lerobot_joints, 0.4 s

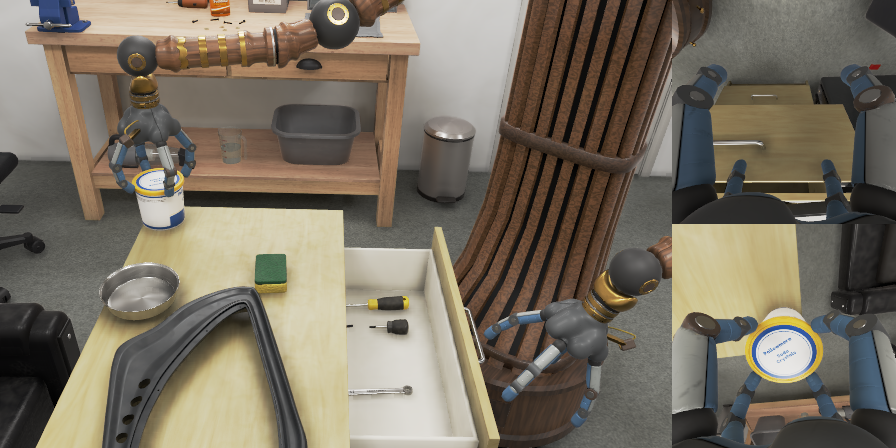R joints 15 60 42 35 -35 -88 65, 808 -595 322, 0 0 -100, -20 -98 0, 110, tips 0 -63 179, 63 0 178, -1 67 178, -67 0 178. L joints 79 51 -122 97 51 -46 -60, 577 266 131, 28 -32 -91, 11 95 -30, 195, tips 0 110 179, 110 0 179, 0 -110 179, -110 0 179. Torso joints 417. Camera 1451 483 996, -64 -54 -55, -66 75 3
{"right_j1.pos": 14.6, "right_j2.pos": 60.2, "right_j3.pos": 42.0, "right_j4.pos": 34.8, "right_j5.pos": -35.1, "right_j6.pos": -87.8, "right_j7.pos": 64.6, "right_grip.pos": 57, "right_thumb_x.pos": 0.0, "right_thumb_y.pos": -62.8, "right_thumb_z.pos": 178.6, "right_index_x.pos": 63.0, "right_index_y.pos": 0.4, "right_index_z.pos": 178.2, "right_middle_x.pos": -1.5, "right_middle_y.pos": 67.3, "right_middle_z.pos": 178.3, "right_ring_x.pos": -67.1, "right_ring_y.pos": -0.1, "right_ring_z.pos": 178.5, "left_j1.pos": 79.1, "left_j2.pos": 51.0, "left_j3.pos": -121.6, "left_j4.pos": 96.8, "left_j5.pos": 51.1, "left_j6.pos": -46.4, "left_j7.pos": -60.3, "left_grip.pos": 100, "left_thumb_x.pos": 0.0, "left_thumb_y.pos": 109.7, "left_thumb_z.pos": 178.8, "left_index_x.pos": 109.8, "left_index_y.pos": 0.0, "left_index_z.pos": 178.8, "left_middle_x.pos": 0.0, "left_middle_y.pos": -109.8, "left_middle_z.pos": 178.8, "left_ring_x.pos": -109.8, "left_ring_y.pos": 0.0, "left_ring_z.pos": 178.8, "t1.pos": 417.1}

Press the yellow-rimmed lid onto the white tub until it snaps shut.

{"right_j1.pos": 11.7, "right_j2.pos": 56.5, "right_j3.pos": 41.9, "right_j4.pos": 42.7, "right_j5.pos": -33.4, "right_j6.pos": -88.1, "right_j7.pos": 59.2, "right_grip.pos": 60, "right_thumb_x.pos": 0.0, "right_thumb_y.pos": -65.4, "right_thumb_z.pos": 178.8, "right_index_x.pos": 65.4, "right_index_y.pos": 0.5, "right_index_z.pos": 178.3, "right_middle_x.pos": -0.9, "right_middle_y.pos": 70.8, "right_middle_z.pos": 178.7, "right_ring_x.pos": -69.1, "right_ring_y.pos": -0.2, "right_ring_z.pos": 178.7, "left_j1.pos": 79.5, "left_j2.pos": 51.1, "left_j3.pos": -121.8, "left_j4.pos": 97.3, "left_j5.pos": 51.0, "left_j6.pos": -46.4, "left_j7.pos": -60.2, "left_grip.pos": 100, "left_thumb_x.pos": 0.0, "left_thumb_y.pos": 109.8, "left_thumb_z.pos": 178.8, "left_index_x.pos": 109.8, "left_index_y.pos": 0.0, "left_index_z.pos": 178.8, "left_middle_x.pos": 0.0, "left_middle_y.pos": -109.8, "left_middle_z.pos": 178.8, "left_ring_x.pos": -109.8, "left_ring_y.pos": 0.0, "left_ring_z.pos": 178.8, "t1.pos": 416.8}
